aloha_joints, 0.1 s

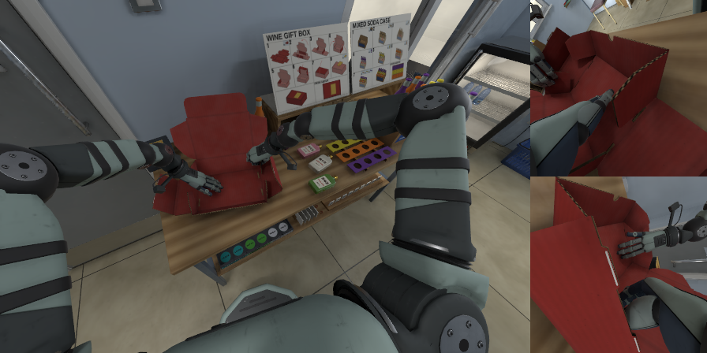R joints 125 32 39 100 17 -9 -109, 570 -133 873, 44 -17 -88, 14 98 -12, 4, tips 18 38 103, 18 48 103, 3 62 106, -10 63 102. L joints 120 9 21 80 2 -41 -94, 541 123 815, 5 27 -96, 7 96 28, 26, tips 46 -87 63, 22 -120 81, 4 -130 83, -15 -121 82. Torso joints 641. Base. Camera 123 -20 1367, 59 -17 -79, -28 -96 0
[2.095, 0.165, 0.366, 1.402, 0.041, -0.718, -1.642, 0.32, 0.046, -0.087, 0.063, 0.022, -0.120, 0.081, 0.004, -0.130, 0.083, -0.015, -0.121, 0.082, 2.181, 0.552, 0.676, 1.743, 0.298, -0.158, -1.905, 0.05, 0.018, 0.038, 0.103, 0.018, 0.048, 0.103, 0.003, 0.062, 0.106, -0.010, 0.063, 0.102, 0.641, 0.000, 0.000, 0.000]

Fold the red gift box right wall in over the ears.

[2.080, 0.111, 0.348, 1.384, 0.079, -0.719, -1.629, 0.13, 0.046, -0.088, 0.063, 0.023, -0.120, 0.081, 0.001, -0.117, 0.096, -0.015, -0.122, 0.082, 2.179, 0.572, 0.663, 1.804, 0.278, -0.083, -1.921, 0.00, 0.022, 0.063, 0.088, 0.016, 0.030, 0.094, 0.003, 0.061, 0.105, -0.010, 0.062, 0.102, 0.640, 0.000, 0.000, 0.000]
